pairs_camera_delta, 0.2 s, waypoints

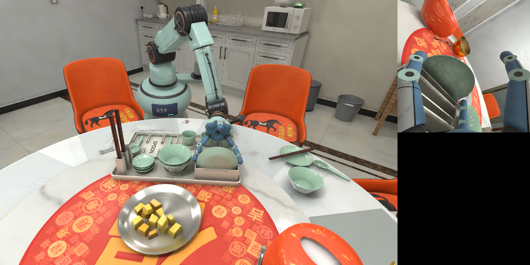R 60 51 686, -6 59 -81, -85 -45 -26, 142, tips 0 -82 146, 70 41 147, -71 41 146. Base. Camera 569, 2 -84 -54

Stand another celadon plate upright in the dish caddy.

position x=+1 y=-20 z=+1 rotation rx=-0.1 ry=+0.0 rz=+0.0 thumb thumb_x=+0 thumb_y=-1 thumb_z=+0 index index_x=+0 index_y=+0 index_z=+0 middle middle_x=+0 middle_y=+0 middle_z=+0 | base forward=+0 left=+0 turn_left=+0.0
